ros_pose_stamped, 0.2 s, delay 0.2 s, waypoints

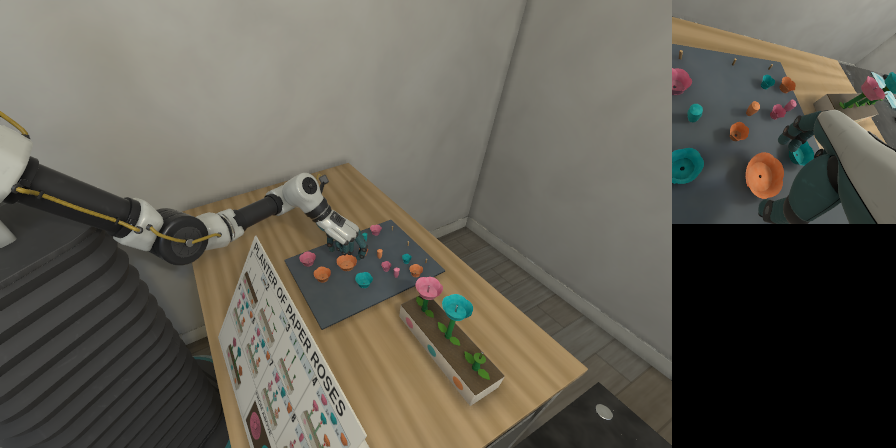R 516 -431 69, 0 0 -100, 19 -98 0, 66, tips 15 6 125, 24 88 126, 6 87 125, -10 40 66, -21 39 60. Base. Camera -38 -761 697, 65 42 -63, 51 -86 -5
pose: {position: {x: 0.5157, y: -0.4310, z: 0.0695}, orientation: {x: 0.996, y: 0.094, z: -0.001, w: 0.002}}
gripper: {position: 0.0661}
thumb: {thumb_x: 0.0151, thumb_y: 0.0063, thumb_z: 0.1245}
index: {index_x: 0.0241, index_y: 0.0876, index_z: 0.1255}
middle: {middle_x: 0.0063, middle_y: 0.0872, middle_z: 0.1251}
ring: {ring_x: -0.0096, ring_y: 0.0399, ring_z: 0.0659}
little: {little_x: -0.0212, little_y: 0.0390, little_z: 0.0596}
base: {forward: 0.0000, left: 0.0000, turn_left: 0.000}

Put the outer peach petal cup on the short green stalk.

pose: {position: {x: 0.5157, y: -0.4310, z: 0.0495}, orientation: {x: 0.996, y: 0.094, z: -0.001, w: 0.002}}
gripper: {position: 0.0656}
thumb: {thumb_x: 0.0152, thumb_y: 0.0064, thumb_z: 0.1245}
index: {index_x: 0.0240, index_y: 0.0879, index_z: 0.1255}
middle: {middle_x: 0.0062, middle_y: 0.0870, middle_z: 0.1251}
ring: {ring_x: -0.0097, ring_y: 0.0398, ring_z: 0.0658}
little: {little_x: -0.0207, little_y: 0.0391, little_z: 0.0587}
base: {forward: 0.0001, left: 0.0001, turn_left: -0.001}
